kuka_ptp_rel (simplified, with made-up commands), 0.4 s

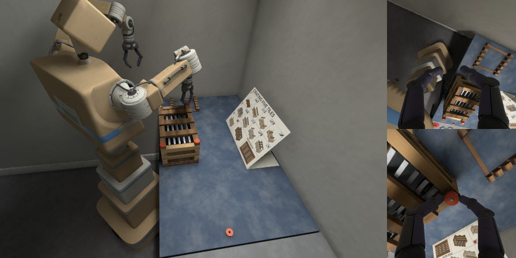R joints 105 7 -113 67 -76 20 149, 468 -155 174, 0 0 -100, 100 4 0, 29, tips 0 -23 146, 0 22 147. L joints 141 20 -121 100 -72 44 -36, 380 209 350, 0 0 -100, 94 -34 0, 34, tips 0 26 146, 0 -25 146. Torso joints 541. Base. Camera -279 -758 821, 59 44 -68, 61 -79 2

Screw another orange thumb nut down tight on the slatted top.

R: PTP_REL {A1 2.79, A2 -0.06, A3 -4.81, A4 2.42, A5 4.76, A6 3.72, A7 -15.44}
R: GRIP(34.9)
R: SET_thumb({thumb_x 0.0, thumb_y -2.4, thumb_z 0.0})
R: SET_index({index_x 0.0, index_y 2.3, index_z 0.0})
L: PTP_REL {A1 0.07, A2 -0.02, A3 -0.01, A4 -0.06, A5 -0.05, A6 0.09, A7 -0.07}
